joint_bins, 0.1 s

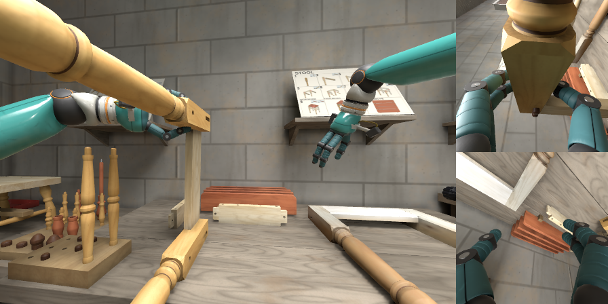R joints 117 58 -74 57 96 -68 -107, 759 -236 939, 43 20 -88, -63 76 -13, 98, tips 0 -58 145, 12 56 147, -12 57 147. L joints 53 55 6 105 112 -49 -40, 592 179 1050, 47 -88 0, 1 0 -100, 45, tips 0 33 145, 12 -30 147, -12 -30 147. Torso joints 364. Base. Head 8 0. Camera 182 12 959, 99 14 0, 14 -99 0

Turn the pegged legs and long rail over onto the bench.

128 128 128 128 128 128 128 199 128 128 128 128 128 128 128 128 128 128 128 128 128 128 128 128 62 128 128 128 128 128 128 128 128 128 128 128 128 128 128 128
